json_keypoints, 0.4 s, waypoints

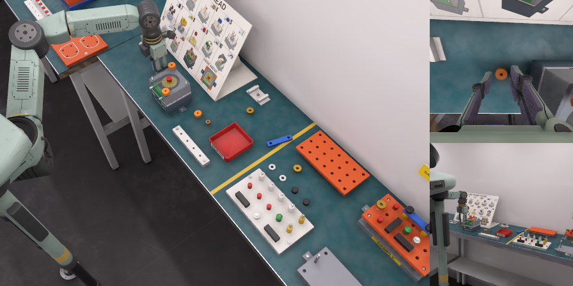R 783 22 36, -1 0 -100, -31 -95 0, 36. Base. Camera 48 -783 1144, 44 34 -83, 58 -82 -3
{"arm": {"points": [783.9, 22.0, 156.4, 791.8, 48.7, 36.3, 774.3, -4.8, 36.5]}, "base": [0.0, 0.0, 0.000]}

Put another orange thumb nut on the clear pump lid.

{"arm": {"points": [784.1, 21.8, 142.2, 792.0, 48.5, 22.2, 774.6, -5.0, 22.3]}, "base": [-0.1, -0.1, 0.000]}
